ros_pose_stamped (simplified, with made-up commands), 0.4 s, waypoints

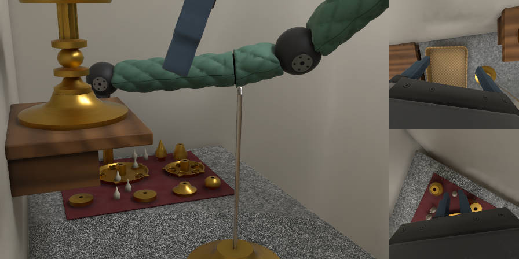R 922 -669 820, 25 -22 -94, -65 -76 0, 21. L 803 141 1155, 35 5 -93, -19 -97 -13, 110. Base. Camera 876 545 1205, -20 -94 -27, -98 21 0
right_pose: {position: {x: 0.9220, y: -0.6687, z: 0.8197}, orientation: {x: 0.924, y: -0.341, z: 0.160, w: 0.061}}
right_gripper: {position: 0.0213}
left_pose: {position: {x: 0.8028, y: 0.1408, z: 1.1550}, orientation: {x: -0.978, y: 0.105, z: -0.175, w: 0.047}}
left_gripper: {position: 0.1100}
base: {forward: 0.0000, left: 0.0000, turn_left: 0.000}

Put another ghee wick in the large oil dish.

right_pose: {position: {x: 0.9255, y: -0.6685, z: 0.7866}, orientation: {x: 0.924, y: -0.341, z: 0.163, w: 0.060}}
left_pose: {position: {x: 0.8032, y: 0.1408, z: 1.1547}, orientation: {x: -0.978, y: 0.105, z: -0.175, w: 0.047}}
